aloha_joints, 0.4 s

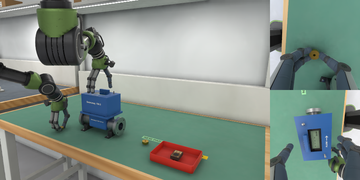R joints -26 0 102 -22 -68 -145, 495 -61 215, 0 0 -100, -99 12 0, 119, tips 0 -69 145, 12 67 147, -12 68 147. L joints -21 -10 78 -27 -34 -138, 412 126 18, 0 0 -100, 100 5 0, 17, tips 0 18 144, 12 -17 146, -12 -16 146. Torso joints 837. Base. Camera -292 -606 404, 89 42 -21, 42 -91 0
[-0.361, -0.167, 1.359, -0.477, -0.588, -2.416, 0.13, 0.000, 0.018, 0.144, 0.012, -0.017, 0.146, -0.012, -0.016, 0.146, -0.454, 0.006, 1.777, -0.382, -1.195, -2.533, 0.94, 0.000, -0.069, 0.145, 0.012, 0.067, 0.147, -0.012, 0.068, 0.147, 0.837, 0.000, 0.000, 0.000]

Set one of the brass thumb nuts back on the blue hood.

[-0.383, -0.212, 1.582, -0.386, -0.752, -2.528, 0.01, 0.000, 0.005, 0.140, 0.012, -0.005, 0.142, -0.012, -0.006, 0.143, -0.364, -0.042, 1.915, -0.355, -1.270, -2.593, 0.67, 0.000, -0.049, 0.146, 0.012, 0.048, 0.147, -0.012, 0.049, 0.147, 0.837, 0.000, 0.000, 0.000]
